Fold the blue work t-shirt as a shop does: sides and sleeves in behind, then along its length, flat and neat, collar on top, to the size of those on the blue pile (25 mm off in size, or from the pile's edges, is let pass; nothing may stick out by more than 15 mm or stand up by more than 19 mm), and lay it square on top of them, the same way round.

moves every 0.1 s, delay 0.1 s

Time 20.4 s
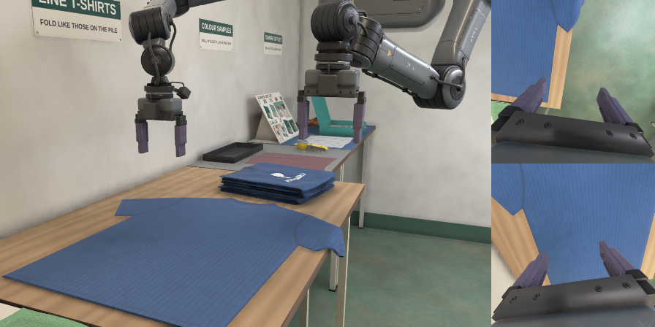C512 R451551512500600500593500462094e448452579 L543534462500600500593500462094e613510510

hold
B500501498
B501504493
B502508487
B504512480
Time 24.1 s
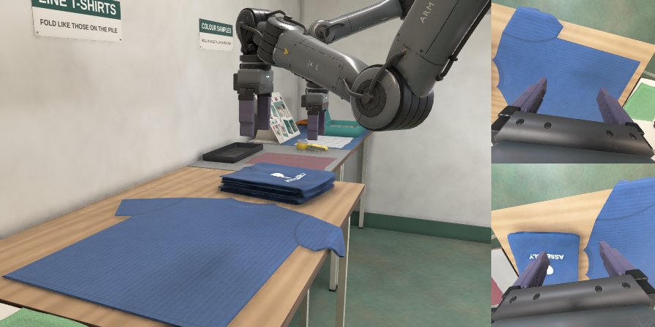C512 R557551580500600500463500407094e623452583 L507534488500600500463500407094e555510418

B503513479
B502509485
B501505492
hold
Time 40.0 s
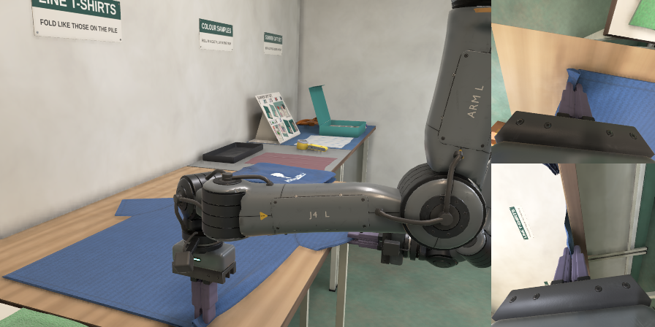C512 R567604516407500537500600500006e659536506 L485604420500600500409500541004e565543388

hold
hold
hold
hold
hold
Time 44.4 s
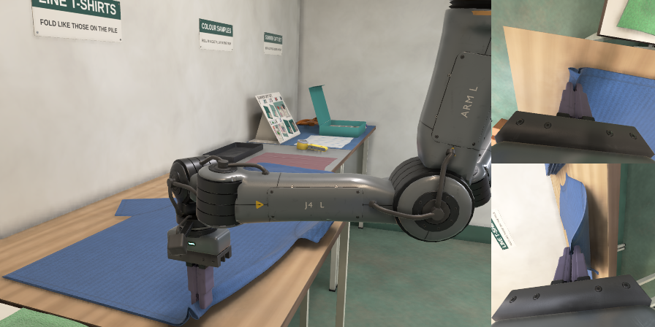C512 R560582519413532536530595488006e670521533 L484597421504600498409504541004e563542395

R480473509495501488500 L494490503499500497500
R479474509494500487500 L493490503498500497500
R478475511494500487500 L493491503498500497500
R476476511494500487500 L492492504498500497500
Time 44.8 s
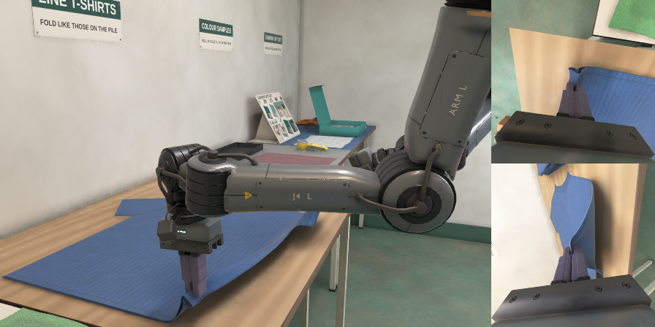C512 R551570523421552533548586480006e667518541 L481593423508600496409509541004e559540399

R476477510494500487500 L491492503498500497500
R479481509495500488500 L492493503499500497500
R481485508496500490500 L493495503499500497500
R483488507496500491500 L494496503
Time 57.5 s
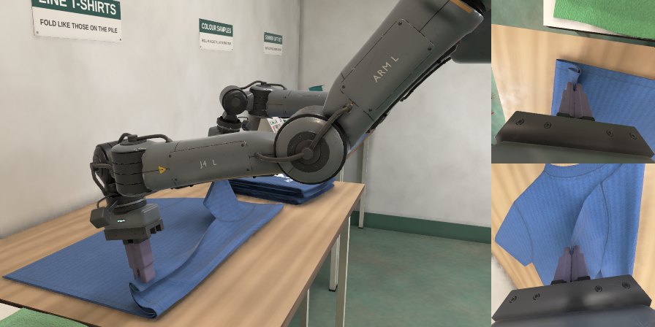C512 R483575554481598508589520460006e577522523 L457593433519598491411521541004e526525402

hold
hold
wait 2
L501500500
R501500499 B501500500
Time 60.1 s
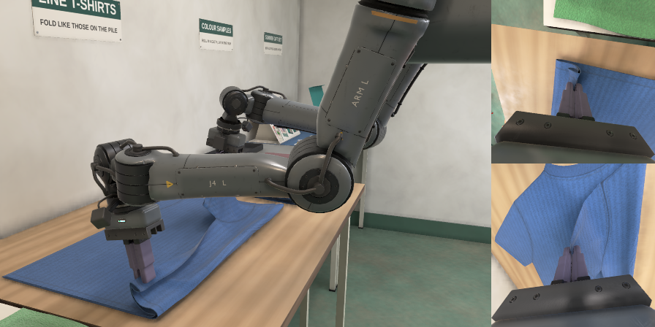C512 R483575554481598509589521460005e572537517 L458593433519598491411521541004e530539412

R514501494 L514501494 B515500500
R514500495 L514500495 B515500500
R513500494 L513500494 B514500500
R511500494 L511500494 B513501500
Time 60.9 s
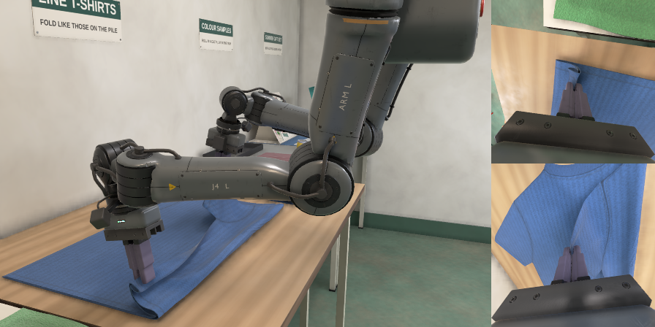C512 R483575554481598508589521460005e569540513 L458593433519598491411521541004e531541416

R507501497 L507500497 B508500499
R506500497 L506500497 B506500500
R505500498 L505500498 B505500500
R503500498
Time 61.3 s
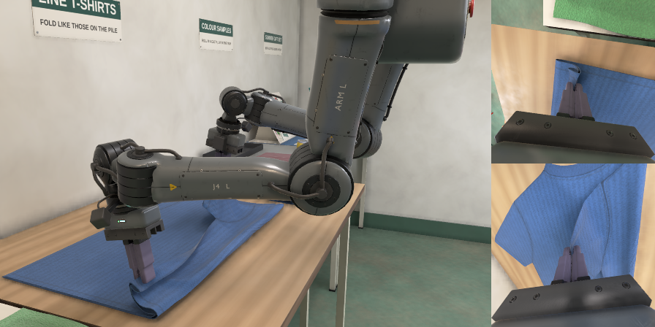C512 R483575554481598508589521460005e568541512 L458593433519598491411521541004e531541418

L501500499 B502500500
R501500500
L501500500
hold
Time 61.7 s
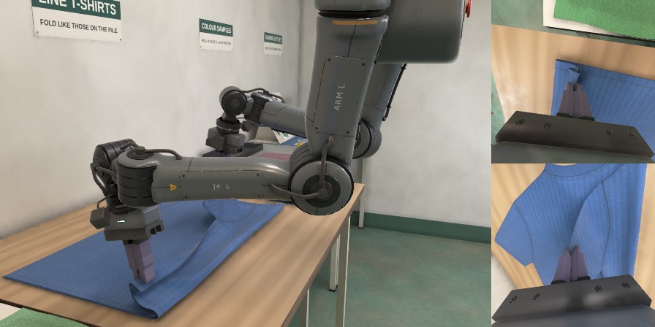C512 R483575554481598508589521460005e568541512 L457593433519598491411521541004e531541418

hold
hold
hold
hold
hold
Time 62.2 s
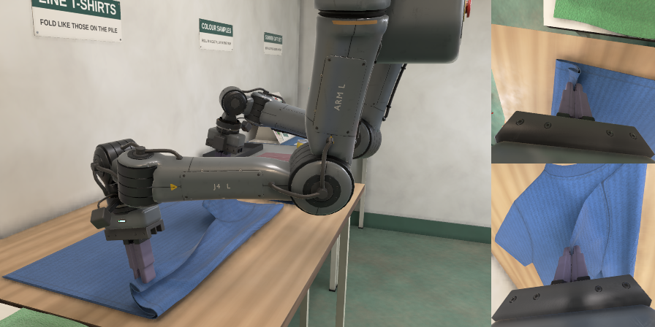C512 R483575554481598508589521460005e568541512 L458593433519598491411521541004e531541418

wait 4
R500501500
Re503496503 L500501500e499496497
Re505492506 Le499492494
Re507489508 Le498489492
Re508487510 Le497487491
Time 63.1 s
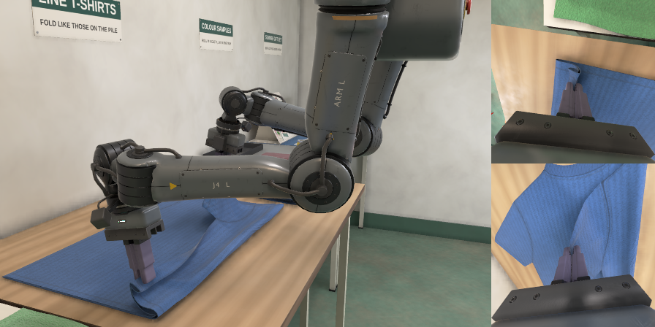C512 R483575554481598509589521460005e570538514 L458593433519598491411521541004e530538416

Re509484512 Le497484490
Re510482513 Le496482489
Re510481514 Le495481488
Re509481514 Le495481489
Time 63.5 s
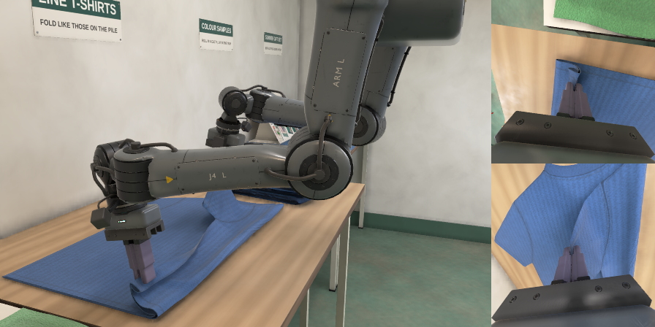C512 R483575554481598508589520460005e574530520 L458593433519598491411521541004e529530411

Re507481514 Le494482489
Re506482512 Le494482490
Re505483510 Le495484491
Re504486508 L500499500e496487493
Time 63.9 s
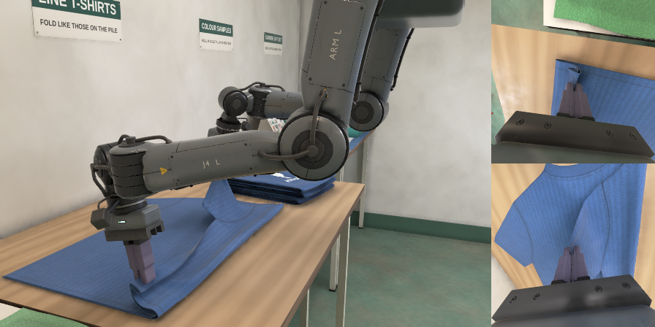C512 R483575554481598508589520460005e577522526 L458593433519598491411521541004e526523406

R500499500e503489506 Le496490495
Re501493503
hold
hold
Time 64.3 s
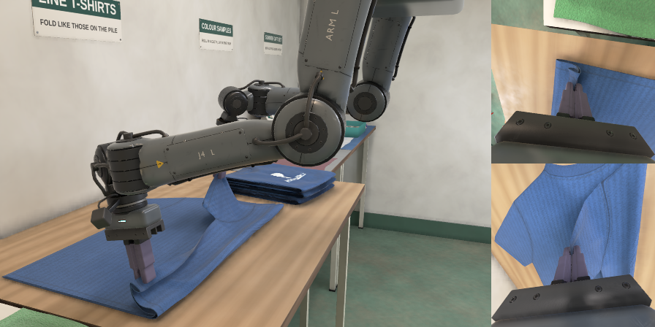C512 R483575554481598508589520460005e577518527 L458593433519598491411521541004e525520405

hold
hold
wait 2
R504495499500500501500
R508490497501500502500
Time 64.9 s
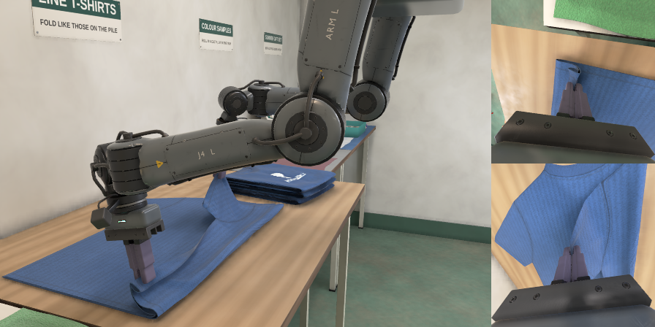C512 R483575554481598508589521460005e577519527 L458593433519598491411521541004e525520405

R512487494501500502500
R514485493501500502500
R517483492502500503500
R520482491502500504500
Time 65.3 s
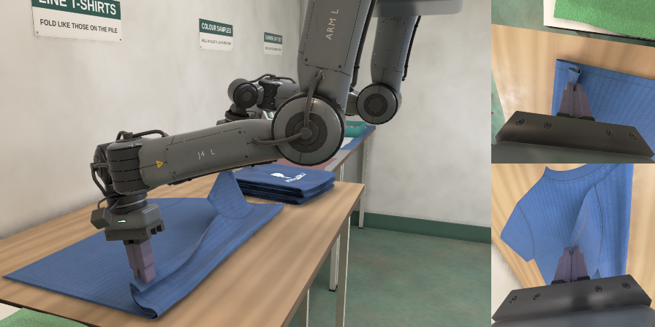C512 R490568551477597511588526460005e586520521 L458593433519598491411521541004e525520405

R523481490502500504500
R524481489502500504500
R526481488502500505500
R527482488502500506500
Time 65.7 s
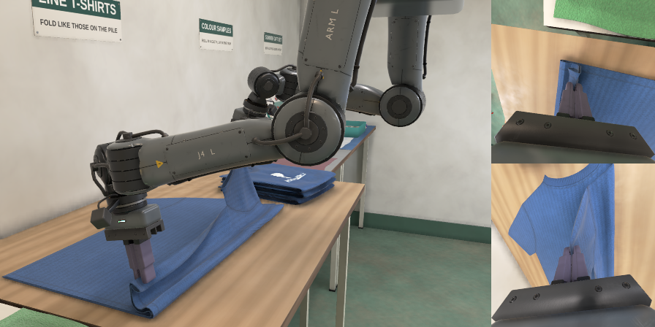C512 R501559546470594514586533461005e599520514 L458593433519598491411521541004e525520405

R528484488503500506500
R528487488503500506500
R525493489502500505500
R522498489502499505500e547469561
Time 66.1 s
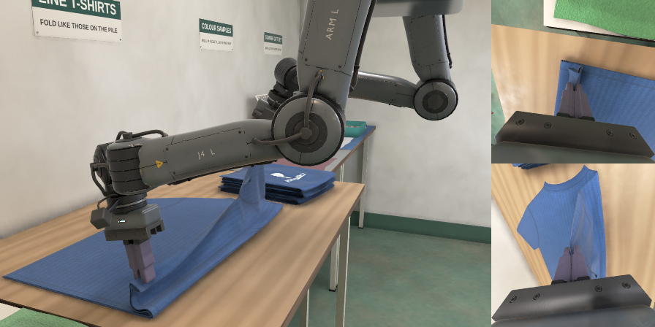C512 R513553541462591518583542463005e620514523 L458593433519598491411521541004e525520405

R519502489502499505500e539459577
R519506490501500505500e523455576
R517507492501500504500e507461561
R514507495501500503500
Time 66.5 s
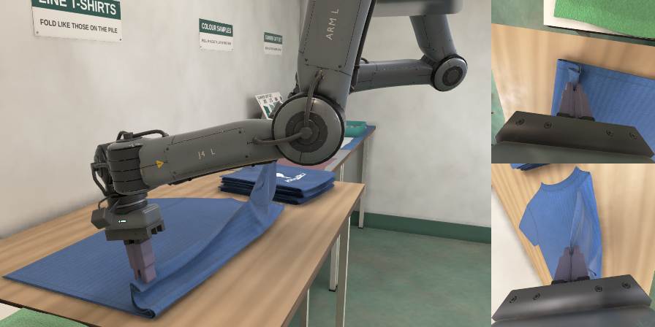C512 R521555536456587519580548464005e631496554 L458593433519598491411521541004e525519405

R509505498
hold
R500500500501500500500
hold
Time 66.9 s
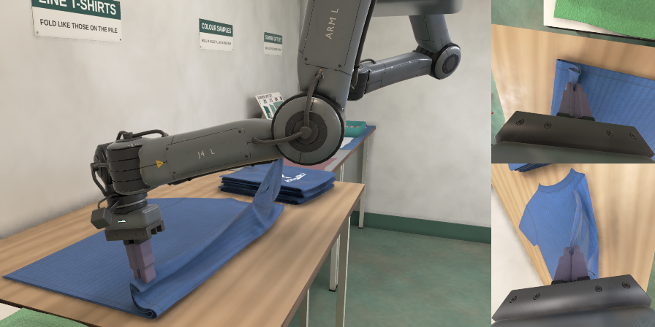C512 R523557535454587520579550465005e630492559 L458593433519598491411521541004e525519405

hold
hold
hold
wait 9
R503502498500500501500
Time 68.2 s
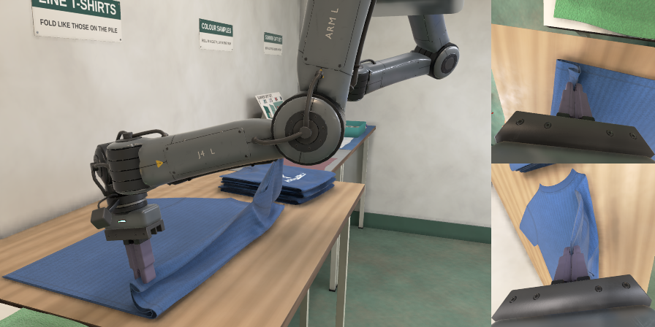C512 R523557536454587520579550465005e630492560 L458593433519598491411521541004e525519405

R507506497501500503500e497493511
R511509497502500504500e498494510
R514510498502500504500
R516511496502500505500
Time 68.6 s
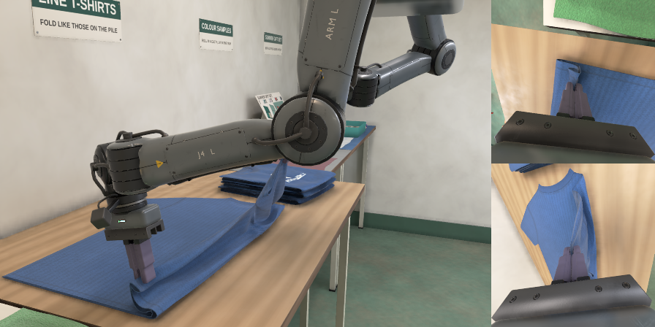C512 R528560534450584522577554466005e630490563 L458593433519598491411521541004e525520405

R516512495503500506500
R515512496503501505500
R514511496503501505500
R512509496502500504500
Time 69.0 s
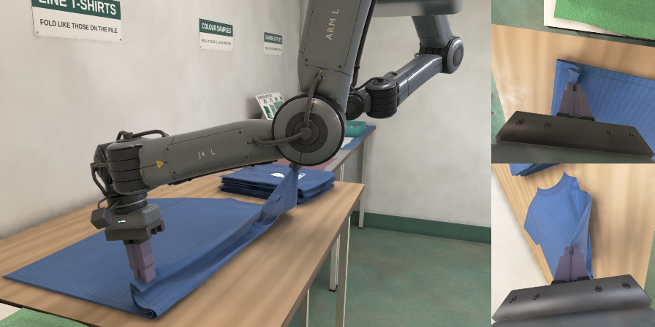C512 R535565532443578526572562468005e634490558 L458593433519598491411521541004e525520405

R508506497501500502500
R500501501500500500500
R493495503499500498500
R489492506498500497500
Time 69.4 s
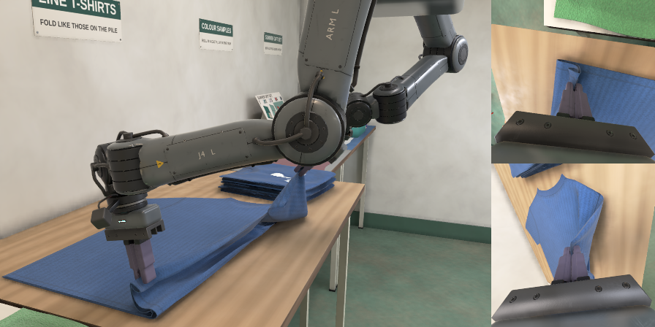C512 R535566532443578526571562468005e635490558 L458593433519598491411521541004e525520405

R487492507498500496500
R485492507498500495500
R482492507497500494500
R480493508496499493500
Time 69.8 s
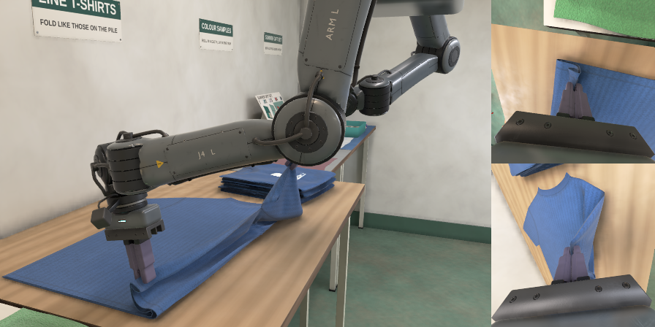C512 R529562535449583523576556466005e630490563 L458593433519598491411521541004e525520405

R480494508497499493500
R480496508497500493500e495516486
R480499507497500494500e500533459
R481503508497500493500e493546438
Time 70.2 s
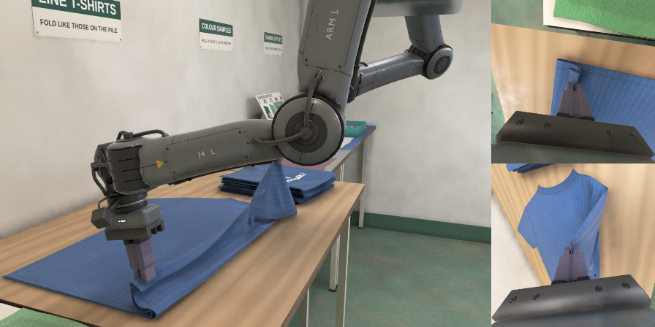C512 R519560539457588519581547464005e627497557 L458593433519598491411521541004e525520405

R479506510497500492500
R475508512497500492500
R473511512496500491500e442538433
R472512510496499491500
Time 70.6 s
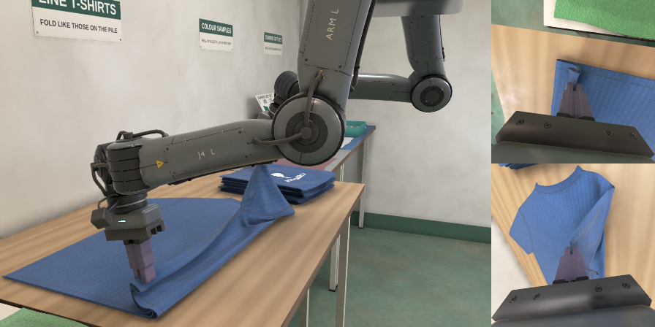C512 R509564545469594515585535461003e610516527 L458593433519598491411521541004e525520405

R472513507496499491500
R473513510497500492500
R474515509497500493500
R476517509497500494500
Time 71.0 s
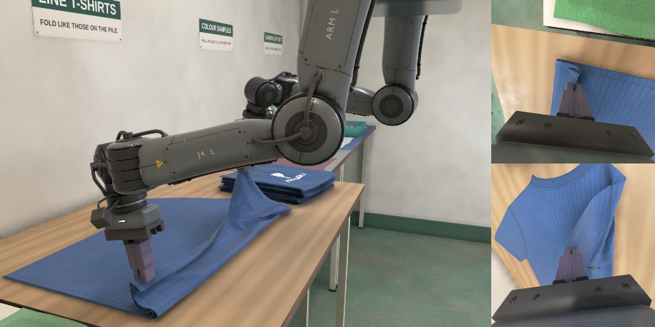C512 R498569548479597509589523460003e592520520 L458593433519598491411521541004e525520405

R478518508498500494500
R480518509498500494500
R482518508497500494500
R485517506497500494500
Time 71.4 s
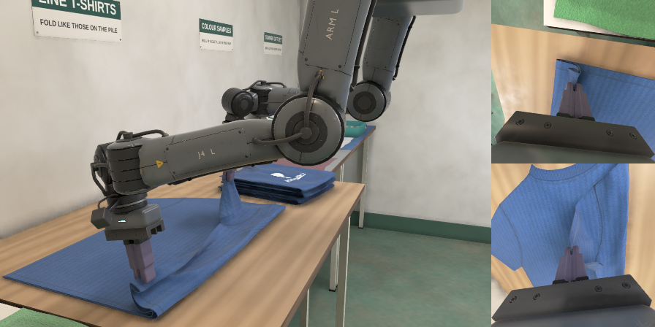C512 R487579552490599505591511459003e574518528 L458593433519598491411521541004e525520405

R487517505497500494500
R489516505497500494500
R490514505498500494500
R492513504498500495500
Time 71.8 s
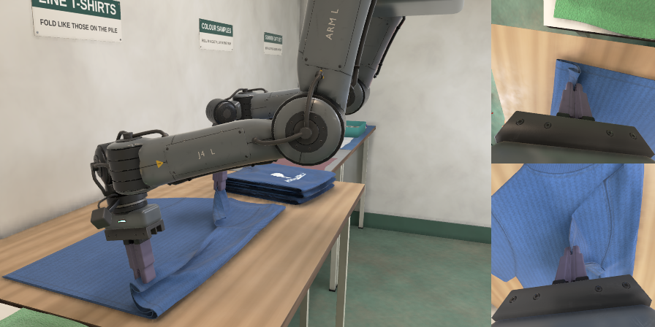C512 R483585554498600501591502459003e566515532 L458593433519598491411521541004e525520405

R494511504498500497500
R496508503499500498500
R498504501
R499501500500500499500
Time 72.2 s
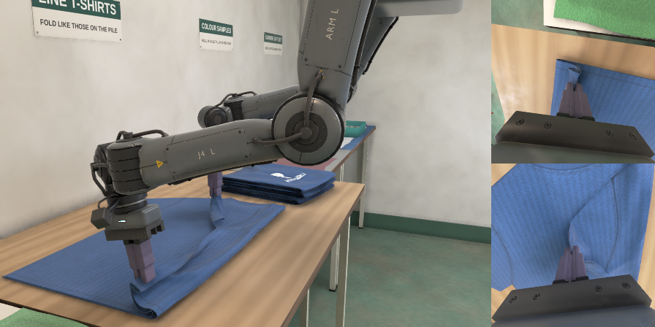C512 R480589555503600499591497459003e559512536 L458593433519598491411521541004e525520405

hold
hold
hold
hold
R499501500499501500500 L499501500
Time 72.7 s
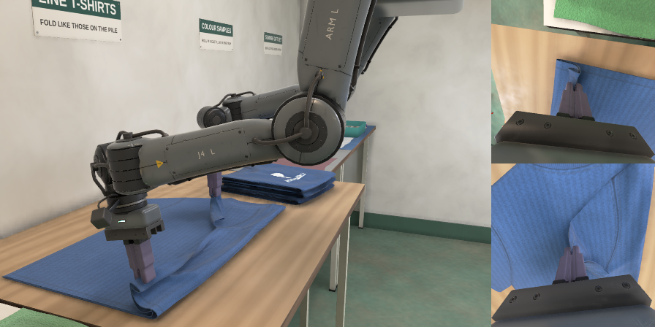C512 R480589555503600499591496459003e558511536 L458593433519598491411521541004e525520405

R497502501499502499500 L498502501499500499500
R495502502499504499500 L498503501499500498500
R495503503499505498500 L497503501499500497500
R495505503499505498500 L497504501499500497500
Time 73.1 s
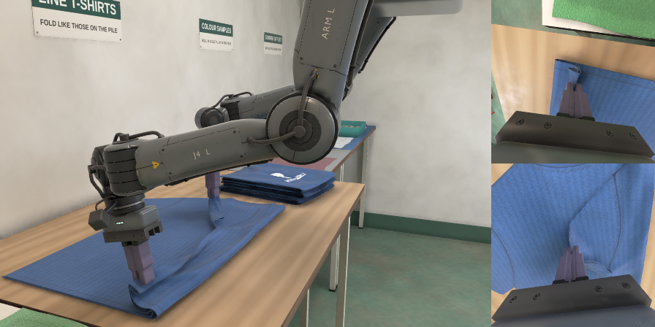C512 R479591556505600497589494454003e555510537 L457594433522597490412524540004e522519406

R493506504499506498500 L497505502499500497500
R493507504499507498500 L497505501498500497500
R494507503499507498500 L497505501498500497500
R494507503499507497500 L498506501498500497500
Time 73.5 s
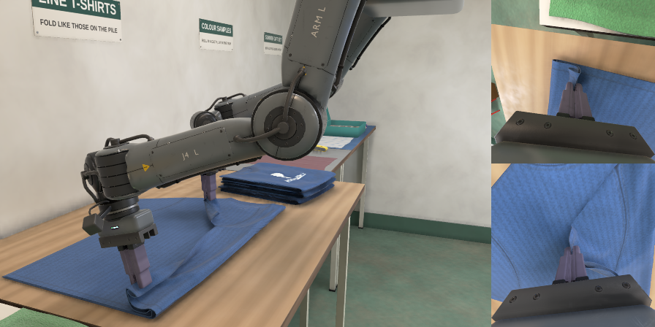C512 R476594558508600495584491446003e549506538 L456597434526596488413529540004e517518407

R494508503498507497500 L498506501499500497500
R493508503498507498500 L497505501499500497500
R495509503498506498500 L498505501498500497500
R496508503499505498500 L499505500498500497500
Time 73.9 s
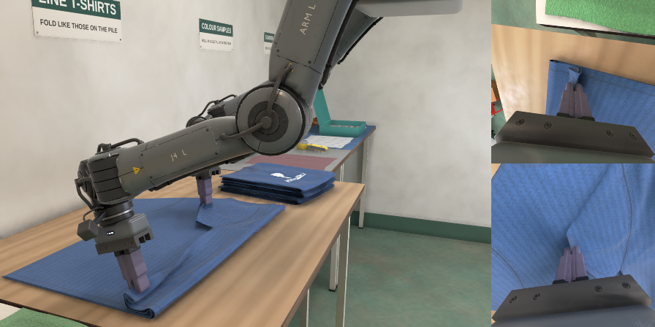C512 R473598559511599490577485438003e540499540 L455599434531594485414534539004e511516408

R497507503499505498500 L499504501499500497500
R497506501499504499500 L499503500
R497504501499503499500 L499502500500500499500
R499503500500502499500
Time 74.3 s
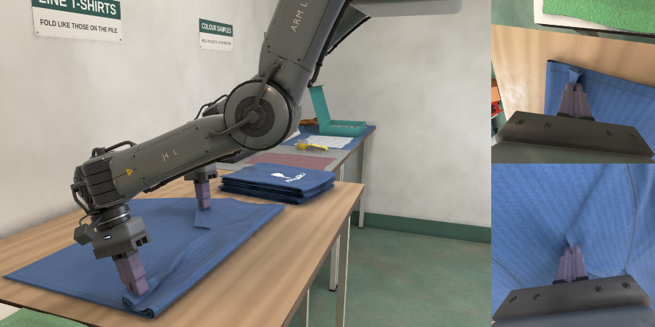C512 R472600560513598488573483434003e531491541 L454601434534593485416537539004e508515409

hold
R501500500
hold
hold
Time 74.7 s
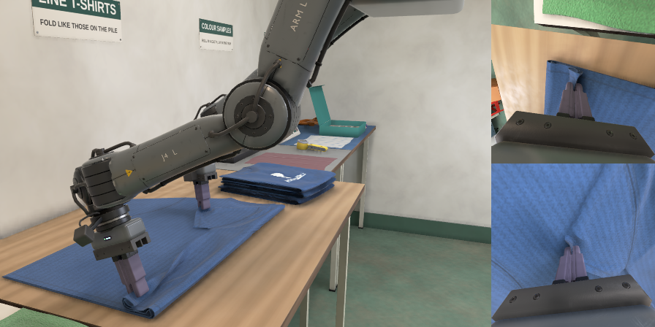C512 R472600560513599488573483433003e531491541 L454601434534593485416537539004e508515409

L500500500499500499500
hold
L500500501500500500500
L500500500
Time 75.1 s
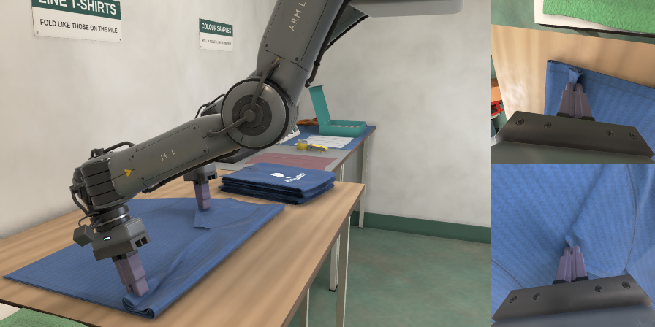C512 R472600560513598488573483433003e531491541 L454601434534593484416538538004e508515409

R500500500500500500510 L500500500501500502510
R499500501501500501500 L498500501502500505508
R498500502502500502519 L498501501504500508516
R499500502504500504500 L497501501505500511500
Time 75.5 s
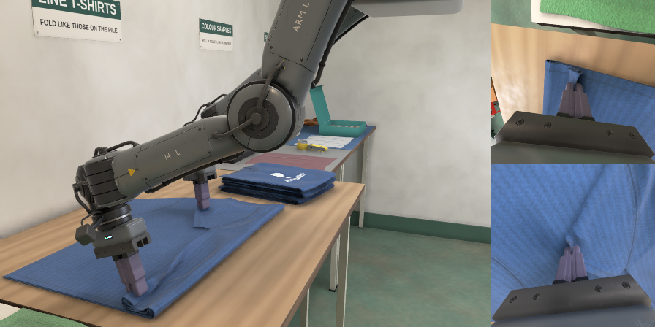C512 R471600560511599490573485433015e533493541 L453601435527595488413530540011e512517406

R497499501505500505513 L497501501505500512512
R498500500504500505500 L496501502506500512500
R495499501504500505500 L494501503506500512500
R494499503504500505500 L492501503506500513500
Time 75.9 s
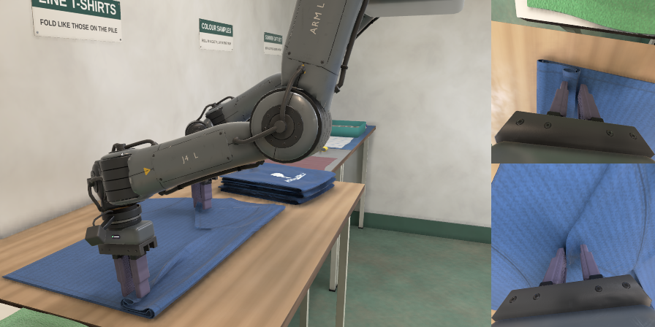C512 R470600561505600496574494433028e540499540 L452601436511599495410512541023e518518401

R493498503504499505504 L492502504505500510500
R493497503505498505500 L491501504
R492496504505496505500 L488500506
R492495504503494504500 L487499506
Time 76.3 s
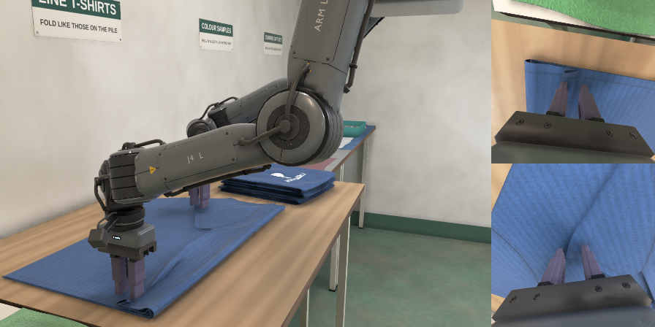C512 R467599562496600504576505435032e546503540 L447602438500600500409500541023e519518395

R493492503502493503504 L488500506
R494490503502493503500 L488500506
R495489503501493502500 L487500506500500500503
R496488502500492501500 L487499506
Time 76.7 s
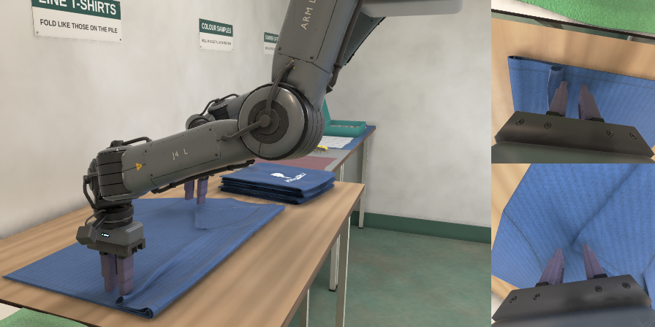C512 R464595563492599506582510444036e547504542 L442602440500600500409500541023e513517398

R495486502500491500500 L486495506500500500506
R496486502500491500500 L487491506
R497486502500491500500 L488485506500500500504
R498487501500491500500 L490479505
